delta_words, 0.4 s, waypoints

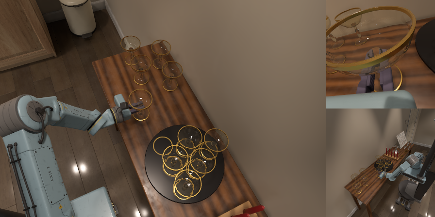R -38 878 482, 88 12 45, 45 1 -89, 9. Camera 980, 5 88 48, 100 -6 0

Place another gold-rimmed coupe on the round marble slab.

R right 61 down 3 near 88 cw 10 close 9
